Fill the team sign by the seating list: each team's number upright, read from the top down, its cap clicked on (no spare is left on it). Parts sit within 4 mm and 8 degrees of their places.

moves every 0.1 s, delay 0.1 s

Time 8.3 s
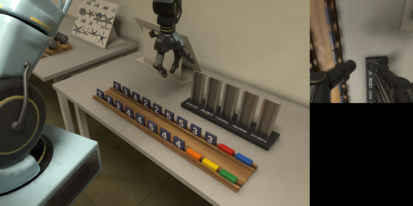C534 R512625494506599510573489567021t500477676i530625657m500521678r470619662e473474414

R481533471499497499500r500506494
R484529473
R487523479r500507494
R491517485
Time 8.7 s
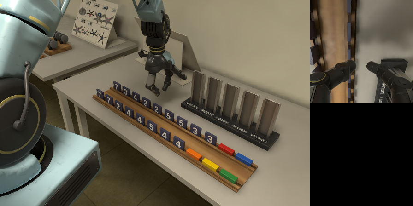C534 R504640481508599509568488572021t500477676i530625657m500521678r470618662e470475417

R495509491r500504497
Rr500503497
hold
hold
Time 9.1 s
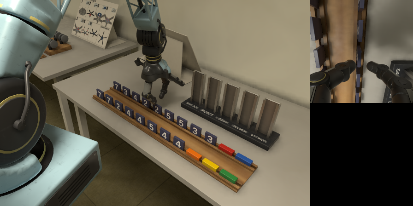C534 R501644477508599509569488572021t500477676i530625657m500521678r470623658e470476418

R500502500t500501500m500499500
R500514500m500498499
R500525500t500506498i500497503m500491497r500496503
R500525500t500503500i500499500m500497500r500500501
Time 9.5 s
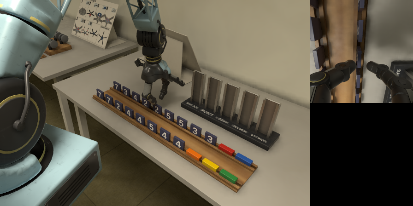C534 R501646477508599509569488572020t500477676i530625657m500521678r470625656e470477419

R500517500t500504500m500497501
R500508500t500503501i500501499m500499502
Rt500504500m500496500
Rt500504500m500495500
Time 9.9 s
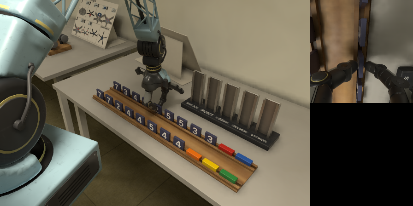C534 R501655477508599508569488572011t500481676i530620661m500516678r470624657e472483423

Rt500505500m500495500
R500499500500501500500t500503499m500494498
R500494500t500512495i500499501m500481491r500495504
R500487500t500520490i500495504m500469482r500493506
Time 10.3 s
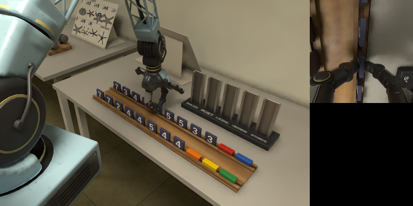C534 R501654477508599509569488571006t500484676i530623659m500513679r470624657e472483423

R501478503t500523488i500492507m500466480r500492506
R503469507t500523488i500491507m500465480r500492506
R506462511i500492506r500492506
R510457513i500492505r500492505
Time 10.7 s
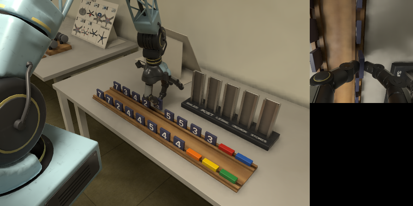C534 R502646478508599509569488571002t500486675i530615665m500511677r470616664e470477419

R515456515i500494504r500492505e504483480
R520458516i500494504r500492505e507486482
R525462515i500494504r500492505e507491486
R529465515i500496502r500492505e509494489
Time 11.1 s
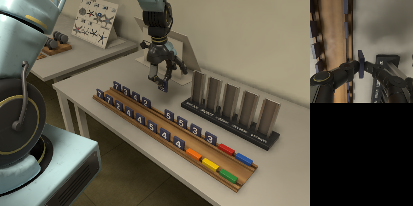C534 R508627484508599509569488571002t500486675i530607671m500511677r470606670e470470411

R534469514500499500500i500499500r500492504e512499492
R540473512i500499500r500494503e515502495
R542479510i500497501
R544484508i500495502r500498501
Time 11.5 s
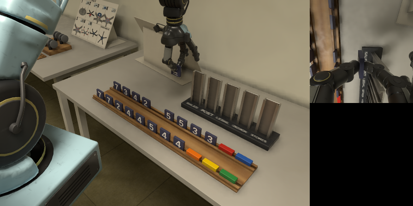C534 R523613490508599509569488572002t500486675i530603673m500511677r470597675e475469407

R542490505
R537494503i500495502
R528497501
R519498500
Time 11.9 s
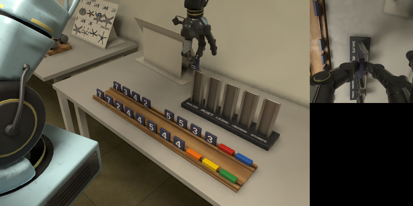C534 R540608493508599508569488572002t500486675i530598675m500511677r470595676e484473407

R509499500
R503500500
hold
hold
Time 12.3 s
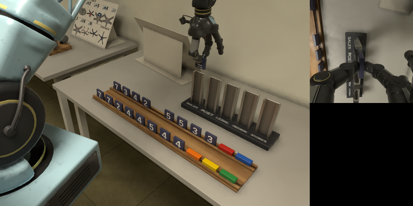C534 R546608493508599509569488572002t500486675i530595676m500511677r470595676e486474407

R499508499
R499516499
R500518500
R500515500t500517492m500473486
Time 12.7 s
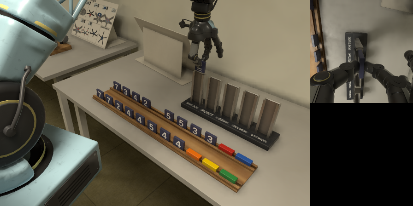C534 R546612493508599508569488572002t500486675i530595676m500511677r470595676e487476408

R500515500t500506498m500490497
R500516500t500499500m500500501
R500511500m500501500
Rt500499499
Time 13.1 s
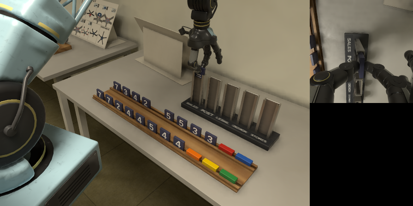C534 R546619493508599508569488572006t500484676i530595676m500513679r470595676e488479411

Rm500500499
Rt500498499m500502499
Rt500493500i500510495m500507499r500510495
Rt500491501i500519489m500508500r500517491
